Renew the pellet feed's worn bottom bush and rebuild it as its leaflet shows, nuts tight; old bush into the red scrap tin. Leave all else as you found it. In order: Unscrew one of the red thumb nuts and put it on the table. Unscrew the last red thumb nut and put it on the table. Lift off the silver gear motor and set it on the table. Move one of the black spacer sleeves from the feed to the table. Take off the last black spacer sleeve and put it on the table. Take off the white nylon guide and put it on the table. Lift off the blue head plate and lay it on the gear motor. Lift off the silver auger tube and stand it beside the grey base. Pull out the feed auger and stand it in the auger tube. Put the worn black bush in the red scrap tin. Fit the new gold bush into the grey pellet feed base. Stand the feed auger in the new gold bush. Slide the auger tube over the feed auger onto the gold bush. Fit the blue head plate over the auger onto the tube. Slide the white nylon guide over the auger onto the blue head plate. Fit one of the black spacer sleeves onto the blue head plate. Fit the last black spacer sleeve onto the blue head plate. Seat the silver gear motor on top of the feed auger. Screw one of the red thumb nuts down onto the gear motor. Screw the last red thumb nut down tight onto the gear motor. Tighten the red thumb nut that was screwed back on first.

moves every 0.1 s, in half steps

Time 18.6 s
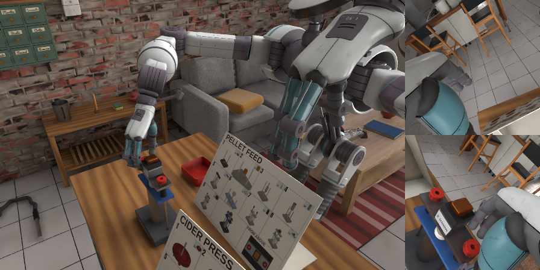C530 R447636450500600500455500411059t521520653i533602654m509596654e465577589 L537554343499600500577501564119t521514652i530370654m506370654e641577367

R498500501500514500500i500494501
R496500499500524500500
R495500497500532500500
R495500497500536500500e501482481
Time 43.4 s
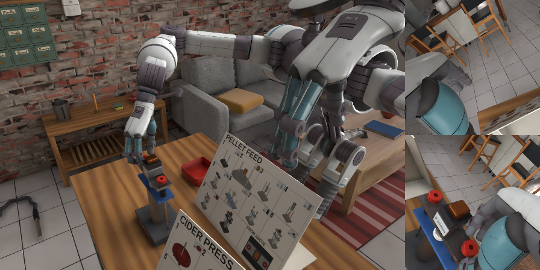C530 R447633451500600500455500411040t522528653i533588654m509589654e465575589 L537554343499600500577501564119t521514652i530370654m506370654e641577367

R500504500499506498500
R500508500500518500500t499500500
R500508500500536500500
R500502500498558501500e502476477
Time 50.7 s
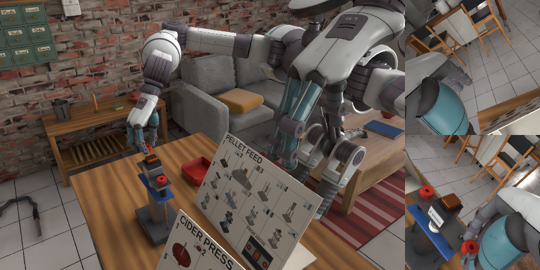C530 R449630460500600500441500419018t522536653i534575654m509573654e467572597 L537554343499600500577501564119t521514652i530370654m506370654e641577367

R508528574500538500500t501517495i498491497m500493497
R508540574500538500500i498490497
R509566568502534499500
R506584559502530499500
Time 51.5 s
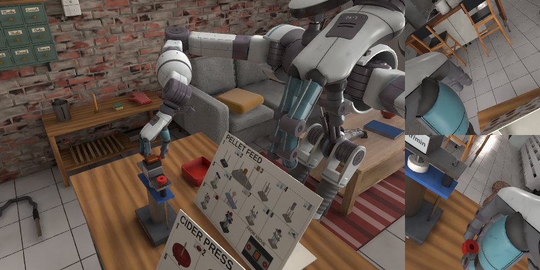C530 R451660483500600500415500447018t522536653i534575655m509573654e468584611 L537554343499600500577501564119t521514652i530370654m506370654e641577367

R500594500i499492498
R502592499e496542487
R502586499i498493498e496538487
R500578500t501514497i498492498m499494498e497534490
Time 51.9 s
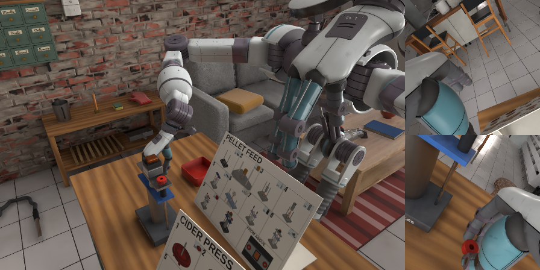C530 R451679483500600500415500447018t522536653i534575655m509573654e468593608 L537554343499600500577501564119t521514652i530370654m506370654e641577367

R502566499t501512497m499495498e499534490
R499546498t501513497
R500534500t501512497m500495498
R501528502
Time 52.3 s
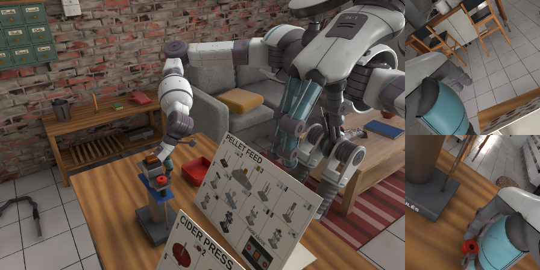C530 R451690483500600500415500447018t521536653i534575655m508573654e467598606 L537554343499600500577501564119t521514652i530370654m506370654e641577367

R500520500
R500514500
hold
hold
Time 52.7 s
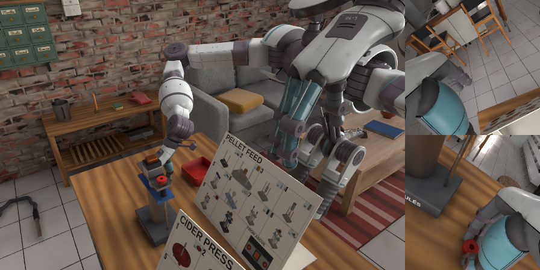C530 R451693483500600500415500447018t521536653i534575655m509573654e467600606 L537554343499600500577501564119t521514652i530370654m506370654e641577367

hold
R500502500t501506499i499496499m500498499
Rt499500500i500499500m500499500
Rt500499500i500501500m500501500
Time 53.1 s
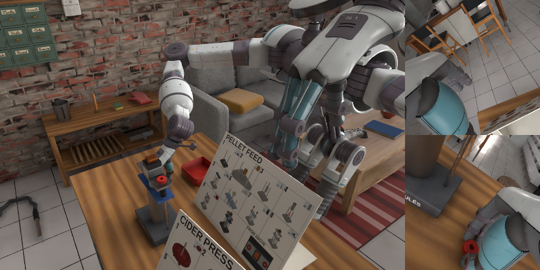C530 R451693483500600500415500447019t521535653i534576655m509574654e468600606 L537554343499600500577501564119t521514652i530370654m506370654e641577367

hold
Rt500500499i500501500m500501500
Rt500499500i500502500m500502500
Rt500495500i500506500m500506500
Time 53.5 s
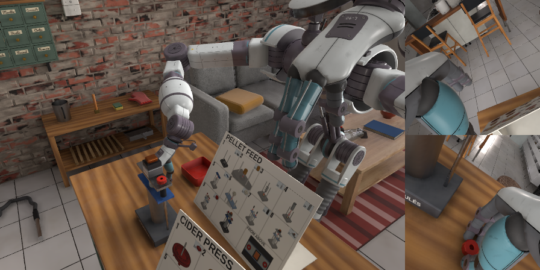C530 R451693483500600500415500447023t521533653i534578655m509576654e467600606 L537554343499600500577501564119t521514652i530370654m506370654e641577367

Rt500491500i499512499m500513500
Rt500491500i500512499m500513500
Rt500496500i500507499m500508500
Ri500502500
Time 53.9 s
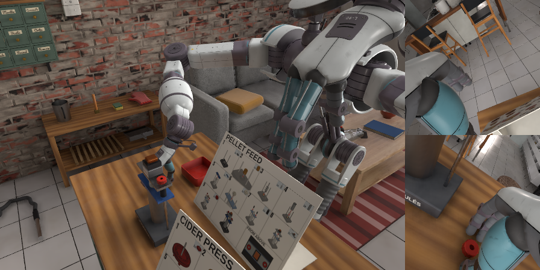C530 R451693483500600500415500447044t521525653i534590654m509589654e468600606 L537554343499600500577501564119t521514652i530370654m506370654e641577367

Rt500502500
R500496500i500499500
R500488500
R500472500
R500456500
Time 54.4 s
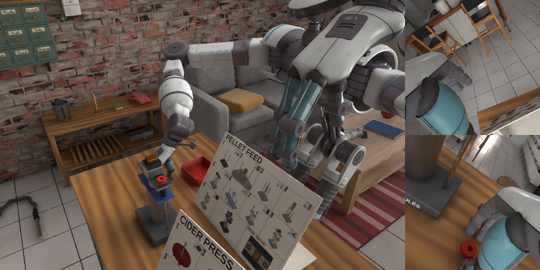C530 R451691483500600500415500447042t521527653i534589654m509589654e468599606 L536554343499600500577501564119t521514652i530370654m506370654e641577367

R500436500
R500418500e501454510
R500404500e501446512
R500394500e503444512
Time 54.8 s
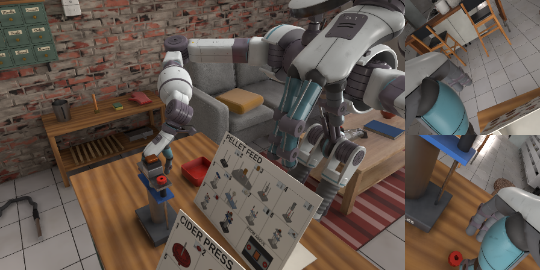C530 R451675483500600500415500447042t521527653i534589654m509589654e468591609 L537554343499600500577501564119t521514652i530370654m506370654e641577367

R501390498e503446512
R500388494502502499500e502444501
R504392484502506499500e500446485
R506394469502508499500e497446468
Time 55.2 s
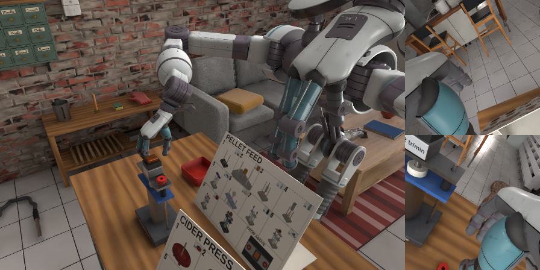C530 R452652481500600500414500449042t521527653i534589654m509589654e468580610 L537553344499600500577501564119t521514652i530370654m506370654e640577367

R510402454500512500500e494448450
R512410439500516500500e492448427
R513416426500520500500
R517426419502522499500
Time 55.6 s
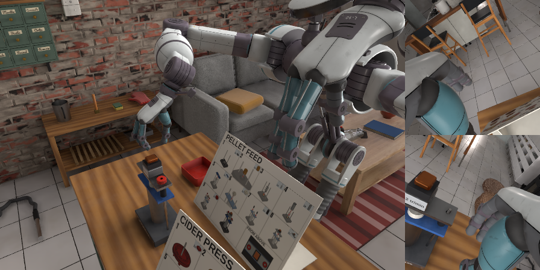C530 R454632469500600499409500459042t521527653i534589654m509589654e467569596 L537554344499600500577501564119t521514652i530370654m506370654e640577367

R521436411502522501500
R521444405501524502500
R522456400500526500500
R521464398500528500500
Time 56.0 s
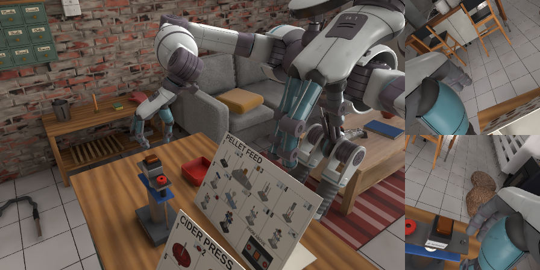C530 R458620450501600500403501475042t521527653i534589654m509589654e468562572 L537554343499600500577501564119t521514652i530370654m506370654e640577367

R523476398501528502500
R522490400501526502500e529482374
R520504416501522502500
R515518436501518502500
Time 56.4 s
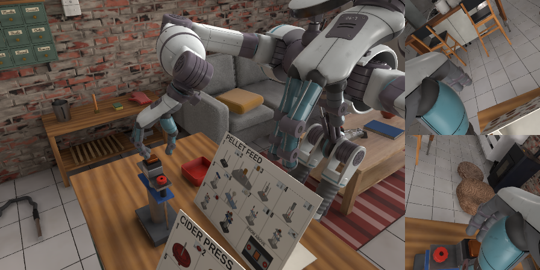C530 R463617430501600500400501494042t521527653i534589654m509589654e473558546 L537554343499600500577501564119t521514652i530370654m506370654e641577367

R508526460499512502500
R503522481
R499514496
R500508500500500500500
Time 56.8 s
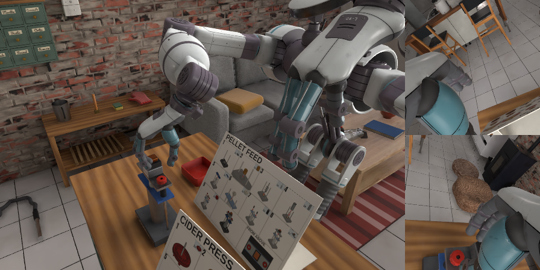C530 R464622424500600500400500499042t521527653i534589654m509589654e475561539 L536554343499600500577501564119t521514652i530370654m506370654e641577367

hold
hold
hold
R500508500
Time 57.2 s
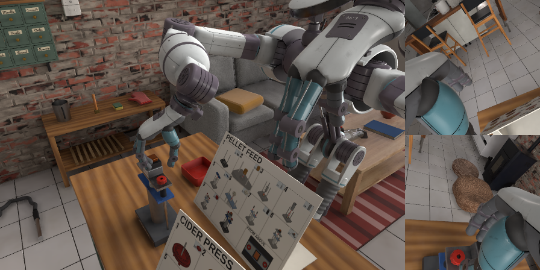C530 R464622424500600500400500500042t521527653i534589654m509589654e475561538 L537554343499600500577501564119t521514652i530370654m506370654e641577367

R501518502
R500534500
R499544498
R499548498
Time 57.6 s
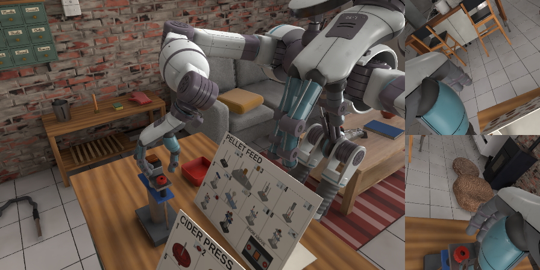C530 R464628424500600500400500500042t521527653i534589654m509589654e474564538 L537554344499600500577501564119t521514652i530370654m506370654e641577367

R500542500
R501532502
R501522502
hold
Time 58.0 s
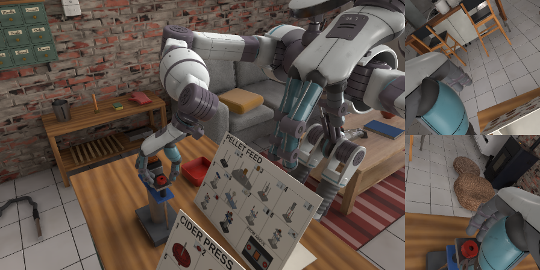C530 R464635424500600500400500499042t521527653i534589654m509589654e474567537 L537554343499600500577501564119t521514652i530370654m506370654e641577367

R500504500
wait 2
Rt500501500i500499500
Rt500505500i500496500
hold
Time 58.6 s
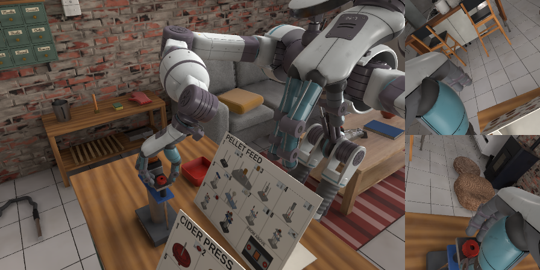C530 R464636424500600500400500499038t521529653i534587654m509589654e474568537 L537554343499600500577501564119t521514652i530370654m506370654e641577367

Rt500504500i500496500
Rt500504500i500496500
Ri500496500
Rt500504500i500496500
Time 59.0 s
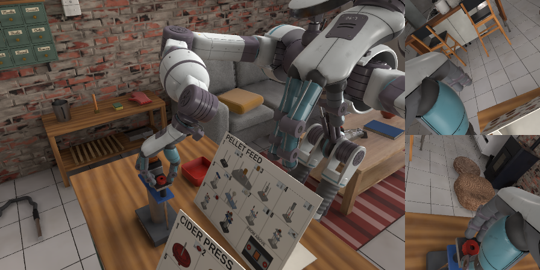C530 R464636424500600500400500499031t521534653i534582654m509589654e474568537 L537554343499600500577501564119t521514652i530370654m506370654e641577367

Rt500503500i500496500
Rt500503500i500496500
Rt500498500i500496500
Ri500496500
Rt500505499i500499500m500498500
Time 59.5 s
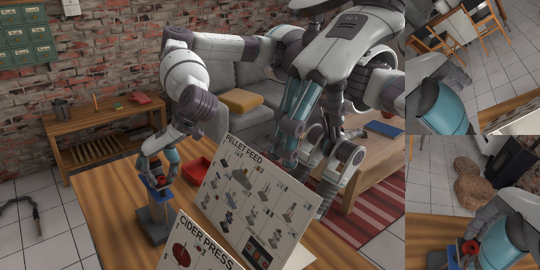C530 R464636424500600500400500499029t521533653i534577655m509589654e474568537 L537554343499600500577501564119t521514652i530370654m506370654e641577367

Rt501517496i499494498m500493498
Rt502527492i498489496m500488496
Rt503527491i498488495m499488496
R497500503500494500500t503526491i498485495
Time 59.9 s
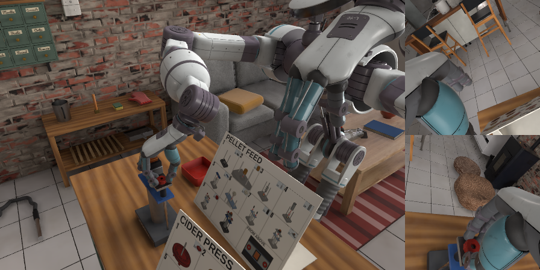C530 R464636424500600500400500499018t521540652i534577654m509580651e474568537 L537554343499600500577501564119t521514652i530370654m506370654e641577367

R495500504500484500500i498484495m500497500
R493498504500472500500i497484495
R495498504500462500500t504525491
R495500504499456498500
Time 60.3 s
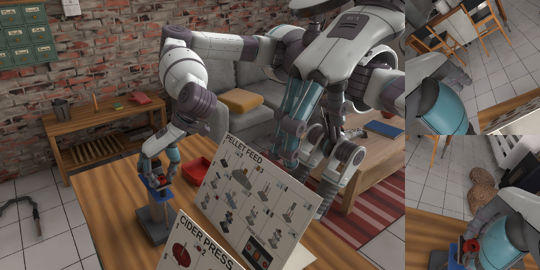C530 R464636424499600501403500477018t521540652i534576654m509579652e472568542 L537554343499600500577501564119t521514652i530370654m506370654e641577367

R494500502498454499500
R492498502498454499500
R494498502500454500500
R494500502500454500500
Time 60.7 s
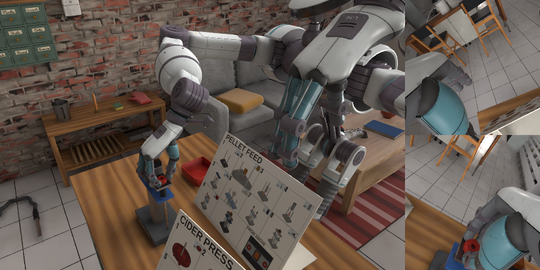C530 R464636424499600501415500447018t521540652i534576654m509579652e469569551 L537553344499600500577501564119t521514652i530370654m506370654e641577367

R494500502499456498500
R494500502498456499500
R494500502498456499500
R494498502500464500500
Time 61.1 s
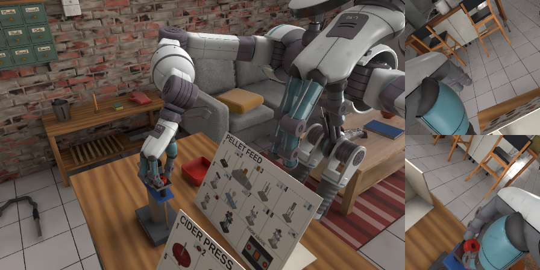C530 R464636424500600500436500423018t521540652i534577655m509580652e467572559 L537553344499600500577501564119t521514652i530370654m506370654e641577367

R494498500500476500500
hold
hold
hold
hold
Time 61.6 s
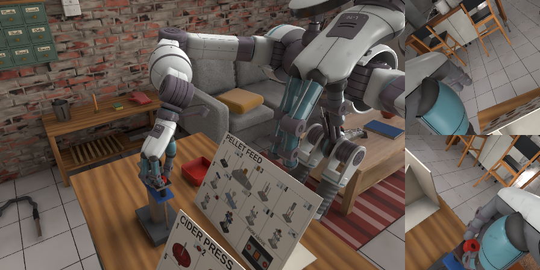C530 R464636424500600500442500419018t521540652i534577655m509580652e467573560 L537553343499600500577501564119t521514652i530370654m506370654e641577367

Rt502513497i499492498m500499500
Rt500501500i500499500m500499500
Rt500499500i500501500m500501500
hold
Rt500501499i499501500m500502500
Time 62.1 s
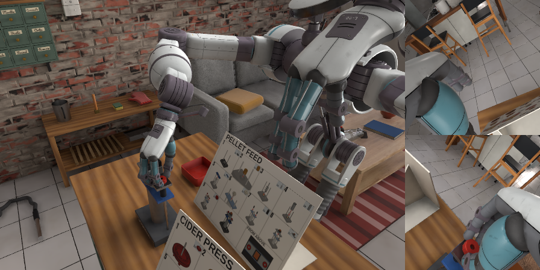C530 R464636424500600500442500419023t521536653i534578655m509581652e467573560 L537554343499600500577501564119t521514652i530370654m506370654e641577367

Rt500501499i500501500m500502500
Rt500497499i500505499m500505500
Rt500491500i500512499m500510501
Rt500485501i499514500m500513502
R500502500500498500500t500487501i500513501m500514502
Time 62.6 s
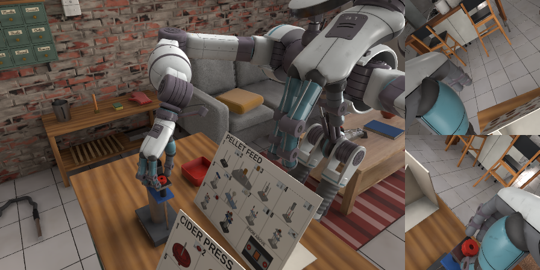C530 R463635424500600500442500419042t521528653i534589654m509591654e467573560 L537554343499600500577501564119t521514652i530370654m506370654e641577367

Ri500507501m500508501
Ri500503500m500503500
Rm500499500
Rm500498500
R500500500500504500500m500498500
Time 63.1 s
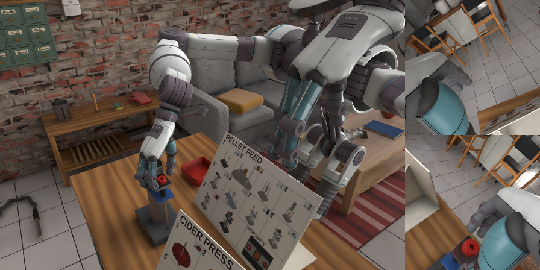C530 R463636424500600500442500418056t521520653i534596655m509597655e467573561 L537554343499600500577501564119t521514652i530370654m506370654e641577367

R498500499500510500500
R495500495500518500500m500499500
R492500494500524500500
R493500491500530500500
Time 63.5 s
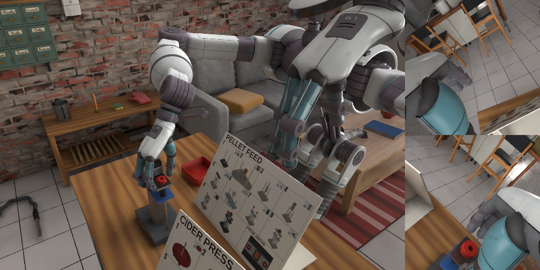C530 R462636424500600500433500426056t521520653i534596655m509596654e467572558 L537554343499600500577501564119t521514652i530370654m506370654e641577367

R493500491500530500500
R492498492500524500500
R490498493500516500500
R490500493
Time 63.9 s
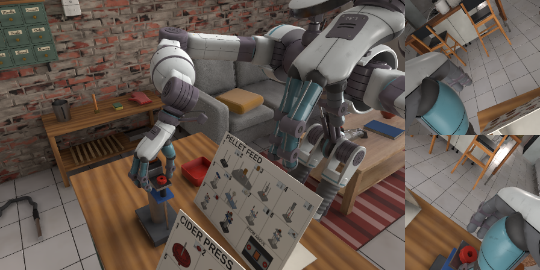C530 R461636422500600500421500439056t521520653i534596655m509596654e468572554 L537554343499600500577501564119t521514652i530370654m506370654e641577367

R490500493
R492500494
Rt501503500
Rt501505500
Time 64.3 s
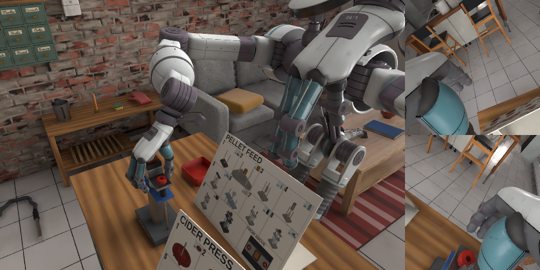C530 R459635421500600500421500439059t521516654i534596655m509596654e468572552 L537553344499600500577501564119t521514652i530370654m506370654e641577367

Rt501506500
Rt501507500
R496500499t501508499
R492502502t501509499e501492502
R487502506e500492506
R485500506t500510499e498498509
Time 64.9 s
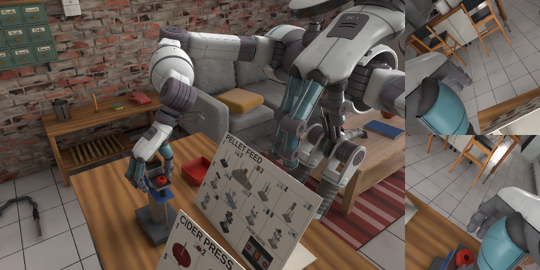C530 R459635422500600500421500439059t523516653i534596655m509596654e468571553 L537553343499600500577501564119t521514652i530370654m506370654e641577367

R483500505t499511499
R480502503
R479500500t499512499
R481500497t500513499
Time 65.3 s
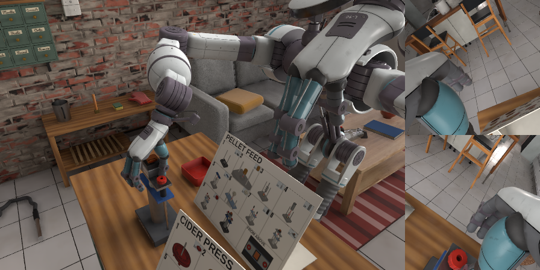C530 R455635423500600500421500439056t519520653i534596655m509596654e468571554 L537553344499600500577501564119t521514652i530370654m506370654e640577367

R484500494t502511499
R487500491t504509499
R491500490t504505500
R490500488t505503500
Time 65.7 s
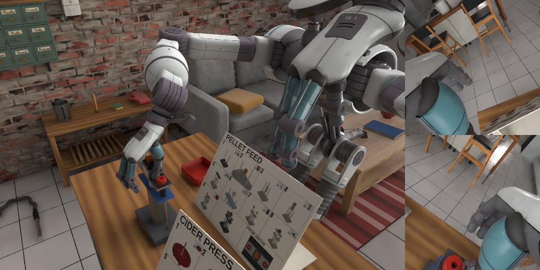C530 R453636422500600500421500439048t519527652i534596655m509596654e468572554 L536554343499600500577501564119t521514652i530370654m506370654e640577367

R492500488t505500501
R494500487t505498501
R498500486t505496501
R500502484t504495501
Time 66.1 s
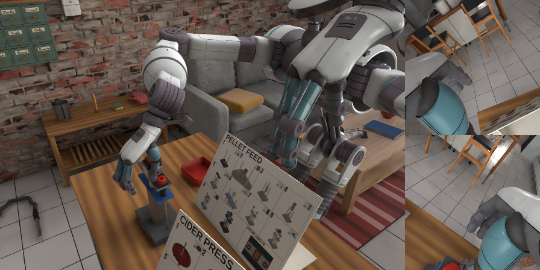C530 R451635419500600500421500439049t521526653i534596655m509596654e468572552 L536554343499600500577501564119t521514652i530370654m506370654e640577367

R502502485t504495500
R506502484t504494500
R508502485t504494500
R510500485t504493501
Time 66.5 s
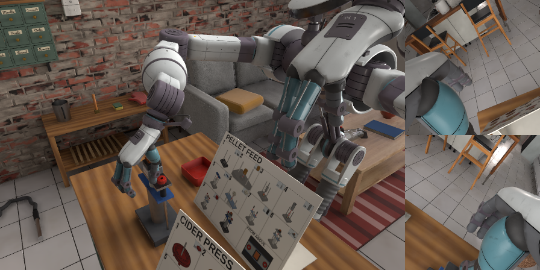C530 R451635417500600500421500439051t521525653i534596655m509596654e469572549 L536554343499600500577501564119t521514652i530370654m506370654e640577367

R513500486t505492501
R515502487t505492501
R518502489t505491501
R519502493t504490501
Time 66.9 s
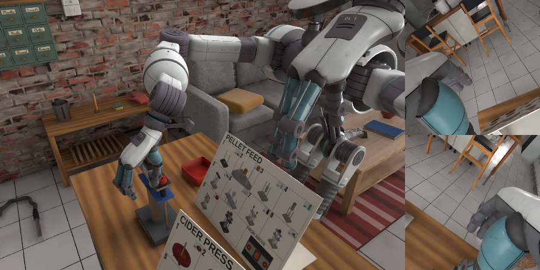C530 R453635414500600500421500439051t524525653i534596655m509596654e470572547 L536554343499600500577501564119t521514652i530370654m506370654e641577367

R519502495t503488501
R518502499t500488501
R517502501t498488500
R516502504t496490500
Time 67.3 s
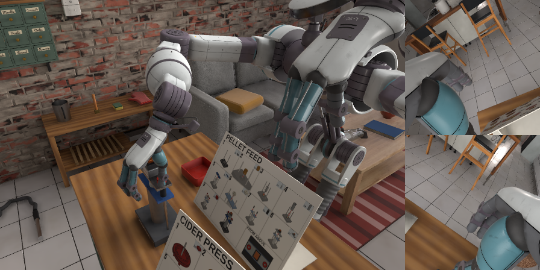C530 R456635413500600500421500439056t527519654i534596655m509596654e470572545 L537554343499600500577501564119t521514652i530370654m506370654e641577367

R514502506t494491500
R513500509t493493500
R511500511t493496500
R510500512t493498499
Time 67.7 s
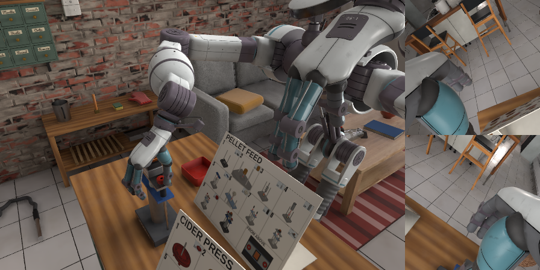C530 R459635415500600500420500439061t524514654i534596655m509596654e470571546 L537554343499600500577501564119t521514652i530370654m506370654e641577367

R508500512t493500499
R504500513t493502499
R502500516t494503499
R500500516t494504499
